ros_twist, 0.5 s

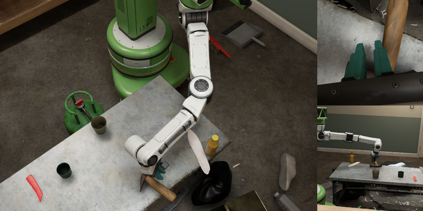R 699 -508 61, 38 22 -90, 50 -87 0, 18. Camera 1039 -843 1367, -39 36 -85, 66 75 2

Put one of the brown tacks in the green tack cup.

twist: {linear: {x: 0.013, y: 0.014, z: -0.080}, angular: {x: 0.00, y: 0.00, z: 0.00}}
gripper: {position: 0.012}
